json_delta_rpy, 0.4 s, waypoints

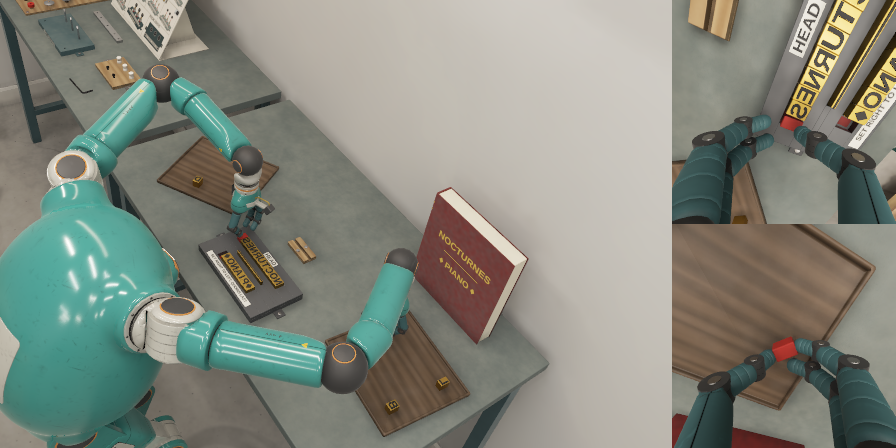R 549 -347 45, 0 -1 -100, -37 93 -1, 14, tips 0 -17 145, 12 19 147, -12 10 144. L 434 91 53, 0 1 -100, -95 -31 0, 22, tips 0 19 143, 12 -22 146, -12 -18 145. Base. Camera -229 -929 1336, 49 51 -71, 79 -59 12

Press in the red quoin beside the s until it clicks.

{"right": {"position": {"x": 0.0, "y": 0.0, "z": 12.0}, "rotation": {"roll": 0.0, "pitch": 0.1, "yaw": 0.0}, "grip": 0.00, "thumb": {"thumb_x": 0.0, "thumb_y": 5.9, "thumb_z": -2.0}, "index": {"index_x": 0.0, "index_y": -9.8, "index_z": -2.9}, "middle": {"middle_x": 0.0, "middle_y": 0.9, "middle_z": 0.6}}, "left": {"position": {"x": 14.0, "y": 2.0, "z": -8.0}, "rotation": {"roll": 0.0, "pitch": 0.0, "yaw": -0.8}, "grip": 0.24, "thumb": {"thumb_x": 0.0, "thumb_y": 5.5, "thumb_z": 2.0}, "index": {"index_x": 0.0, "index_y": -1.0, "index_z": 0.6}, "middle": {"middle_x": 0.0, "middle_y": -4.7, "middle_z": 1.5}}, "base": {"forward": 0.1, "left": -0.2, "turn_left": 0.0}}
